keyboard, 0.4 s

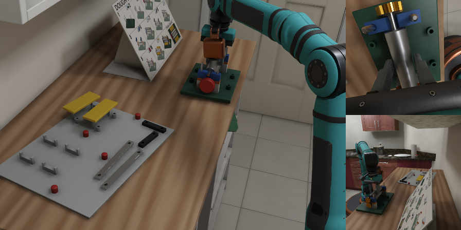R 192 713 1453, 0 100 1, 96 1 -27, 39. Camera 807, 3 55 84, 100 -6 0

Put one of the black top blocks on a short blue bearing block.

> r15 s2 z36
